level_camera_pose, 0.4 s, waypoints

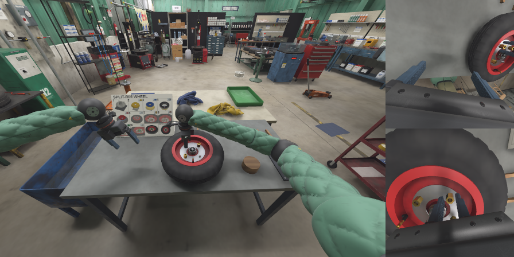R -39 542 522, 0 100 0, -13 0 99, 27. L -323 458 441, 34 94 1, 94 -34 -1, 110. Base. Camera 1426, 0 63 77, 100 0 0
R490635381500600500487500599027 L419615360534594501594466499110 B500500500

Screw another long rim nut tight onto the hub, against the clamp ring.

R490635381500600500438500578027
